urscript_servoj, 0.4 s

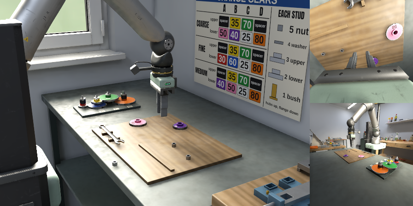R joints 76 31 -7 104 6 46 15, 113 -504 100, 0 0 -100, 98 -20 0, 27. Torso joints 513. Base. Camera -875 54 506, 84 -45 -32, -48 -88 -1
servoj([1.3287, 0.5435, -0.1292, 1.8099, 0.0987, 0.7984, 0.2606])
rq_move(193)
set_torso([0.513])
set_base([0.000, 0.000, 0.0000])

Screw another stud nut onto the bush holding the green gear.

servoj([1.5233, 0.5691, -0.0789, 1.8712, 0.0678, 0.7051, -0.0977])
